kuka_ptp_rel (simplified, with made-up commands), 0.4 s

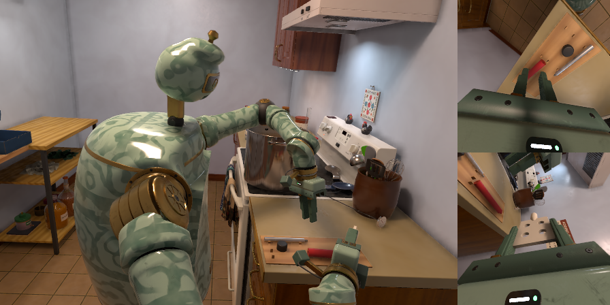R joints 42 55 -55 120 -57 9 -157, 472 -81 189, 47 88 -1, 0 0 100, 63. L joints 112 38 -105 120 -115 84 -97, 431 116 156, 19 -12 -97, -42 89 -19, 23. Torso joints 374. Base. Camera 170 -693 597, 1 95 -30, 100 0 6

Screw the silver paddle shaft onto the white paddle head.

R: PTP_REL {A1 -2.04, A2 -0.76, A3 2.74, A4 0.11, A5 -5.33, A6 1.49, A7 -5.08}
R: GRIP(53.3)
L: PTP_REL {A1 -1.68, A2 6.44, A3 -8.71, A4 4.34, A5 -5.04, A6 -3.21, A7 -15.21}
L: GRIP(23.2)
SET_torso({t1 -1.3})
